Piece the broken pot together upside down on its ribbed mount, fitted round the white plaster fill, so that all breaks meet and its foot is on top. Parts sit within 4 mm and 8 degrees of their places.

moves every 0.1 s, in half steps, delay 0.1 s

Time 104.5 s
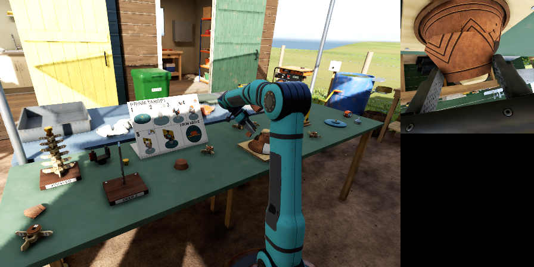C524 R581620536571567478533497594066

R500498498
hold
R500496498500500498500
R504496496497500492500
R509494495494500481500
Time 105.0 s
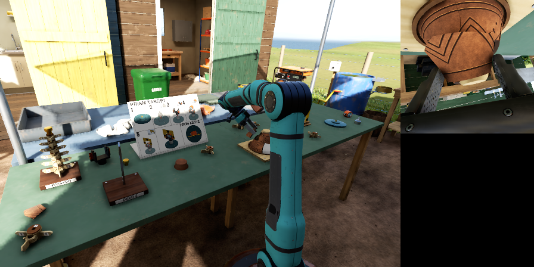C524 R582620536571566478533496594066

R513494493491500473500
R515494494488502464500
R517494492488502460500
R517494492487502458500
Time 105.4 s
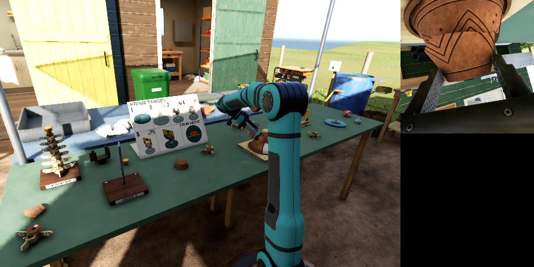C524 R584620536581552474532496594066

R519492490486500460500
R517492490488500464500
R517494492489500471500
R517496492493500477500
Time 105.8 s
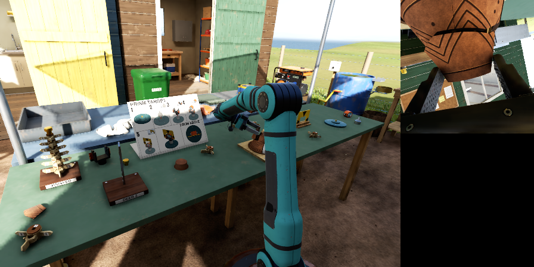C524 R587619535590532471532496595066

R515500494496500485500
R511502495
R507502495
R504502496
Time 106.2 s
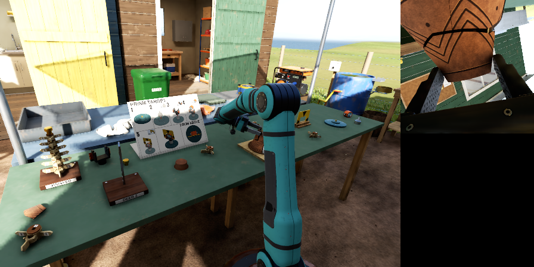C524 R589620534592526470532496595066

hold
R502500496500500500510
hold
hold
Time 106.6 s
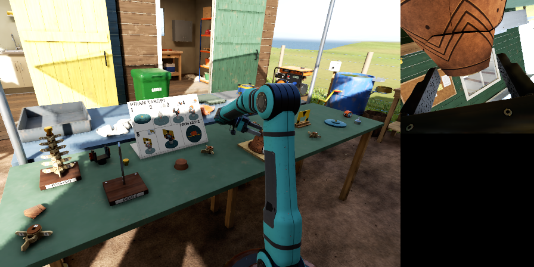C524 R589620534592526470532496595076

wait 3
R475486503
R445480504498498504500
R402480493495494509500
R368488477494490519500
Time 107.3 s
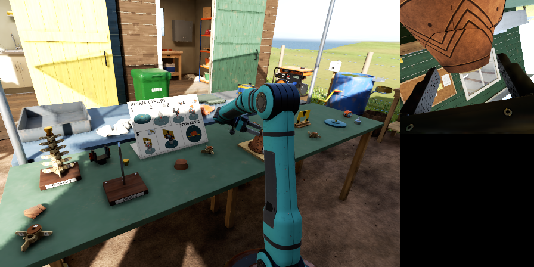C524 R585619534592526471531497595076

R345496461491486527500
R332504451490482533512
R327506444490480535500
R323506442490478537500
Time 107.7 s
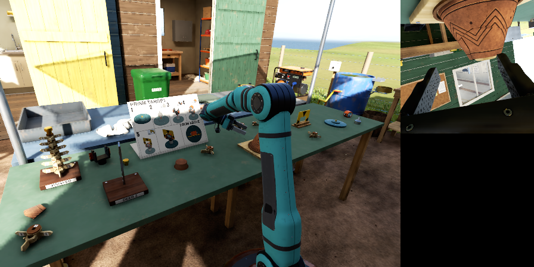C524 R560619529590538477523506597088

R323506442490476537500
R323504442492476537500
R324502440492474537500
R322500438492474537500
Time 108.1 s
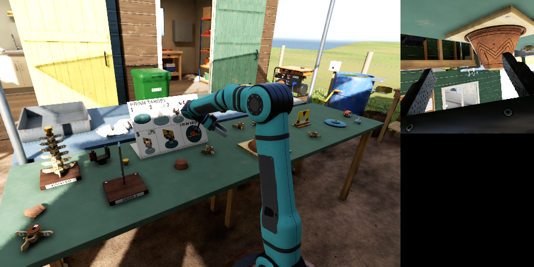C524 R532620520583554486508514599088

R322498436490474537500
R322498434490474537500
R324496432490474537500
R327494428490472537500
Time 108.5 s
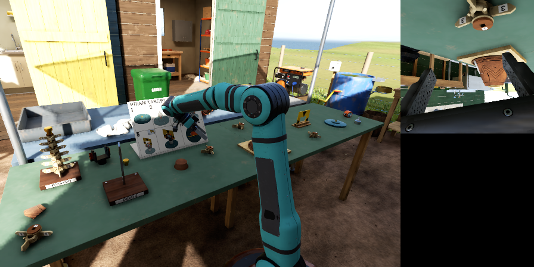C524 R504620510573568494490519598088

R327492424492472535500
R328490422490472535500
R328488418490472533500
R330488415490474533500
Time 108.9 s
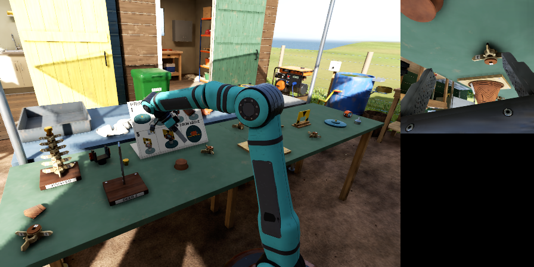C524 R476619498559581500471521593088

R333488411490474533500
R335490407490474533500
R338490403488474531500
R340488400488474531500
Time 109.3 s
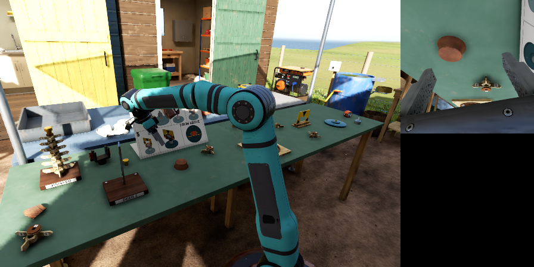C524 R449618484544590504454519587088

R343488396489474529500
R345490392489474529500
R347490388489474529500
R352490385489474529500
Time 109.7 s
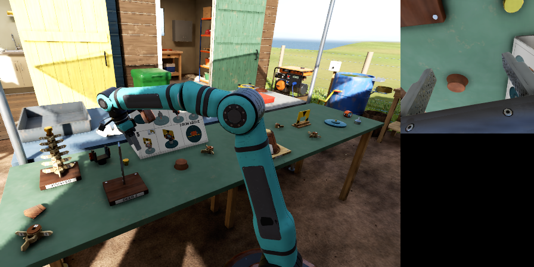C524 R424616467530595503439516578088

R354492381487476529500
R357496377487476527500
R359498374487476527500
R364500370487476525500
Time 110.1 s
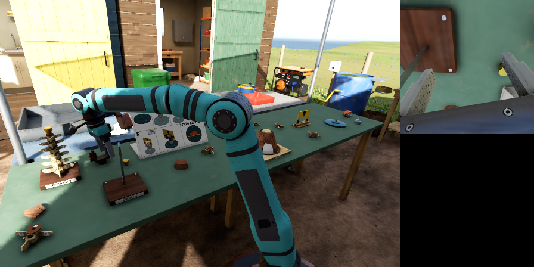C524 R400616448516599500427511567088

R368502367487478525500
R370506365485478523500
R373514361485480523500
R377522361485480523500
